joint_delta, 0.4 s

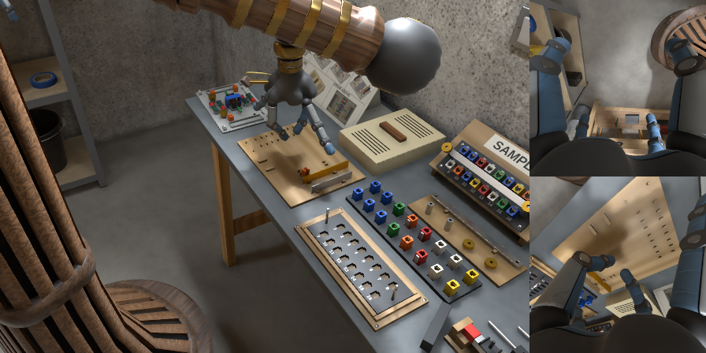R joints 64 71 -115 117 60 -81 77, 528 -285 95, -1 -6 -100, 96 -28 1, 21, tips 0 -20 179, 142 0 161, 0 20 179, -144 0 160. L joints 3 75 94 125 -75 -96 -15, 293 653 278, 0 0 -100, 39 -92 0, 195, tips 0 110 179, 110 0 179, 0 -110 179, -110 0 179. Torso joints 532. Base. Camera -300 -779 788, 61 43 -66, 57 -82 0

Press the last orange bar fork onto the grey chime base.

R606528448526489549415499t500500500i505500495m500500500r497500497 L499500500499500501502500 B500500500
